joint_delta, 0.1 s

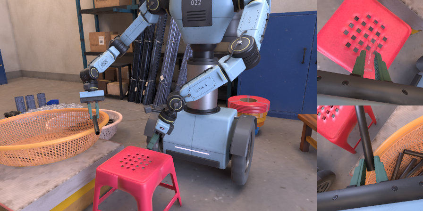R joints 1 52 -22 84 70 -52 -48, 385 -401 391, 29 30 -91, 74 -67 1, 19. L joints 49 5 -102 58 60 -28 -1, 419 -67 333, 19 -46 -87, -92 -39 0, 20. Torso joints 6. Camera 1156 393 759, -83 -47 -29, -49 87 -3

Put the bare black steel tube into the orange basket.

R463517528513461530602481 L473480523476411493603480
